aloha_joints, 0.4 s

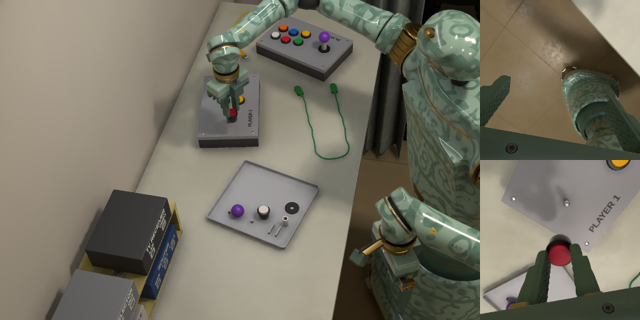R joints 126 50 -119 84 -103 98 -119, 571 -346 149, 0 1 -100, -88 -48 -1, 24. L joints 159 67 -125 117 158 -122 87, 409 338 269, 0 0 -100, 0 -100 0, 110. Torso joints 235. Base. Camera 786 951 1426, -11 -65 -75, -96 26 -8
[2.782, 1.175, -2.174, 2.040, 2.757, -2.123, 1.518, 1.00, 2.205, 0.869, -2.070, 1.464, -1.802, 1.708, -2.082, 0.22, 0.235, 0.000, 0.000, 0.000]

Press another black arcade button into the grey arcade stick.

[2.783, 1.174, -2.174, 2.041, 2.757, -2.123, 1.519, 1.00, 2.227, 0.980, -2.132, 1.295, -1.823, 1.746, -2.375, 0.13, 0.235, 0.000, 0.000, 0.000]
